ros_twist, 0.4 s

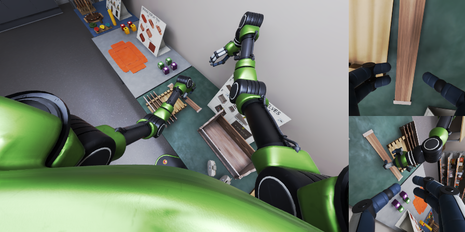R 733 -97 348, -27 64 -72, -36 62 69, 21, tips 0 -20 145, 12 18 147, -12 18 147. L 661 24 62, 0 0 -100, 82 -57 0, 50, tips 0 34 131, 12 -33 132, -12 -33 132. Base. Camera 96 13 861, 41 9 -91, 21 -98 0

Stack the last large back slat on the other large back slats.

right_twist: {linear: {x: 0.000, y: 0.000, z: 0.000}, angular: {x: 0.00, y: 0.00, z: 0.00}}
right_gripper: {position: 0.021}
right_thumb: {thumb_x: 0.000, thumb_y: 0.000, thumb_z: 0.000}
right_index: {index_x: 0.000, index_y: 0.000, index_z: 0.000}
right_middle: {middle_x: 0.000, middle_y: 0.000, middle_z: 0.000}
left_twist: {linear: {x: -0.004, y: -0.001, z: -0.086}, angular: {x: -0.02, y: 0.00, z: -0.02}}
left_gripper: {position: 0.050}
left_thumb: {thumb_x: 0.000, thumb_y: 0.000, thumb_z: 0.000}
left_index: {index_x: 0.000, index_y: 0.000, index_z: 0.000}
left_middle: {middle_x: 0.000, middle_y: 0.000, middle_z: 0.000}
cmd_vel: {linear: {x: 0.000, y: 0.000}, angular: {z: 0.000}}
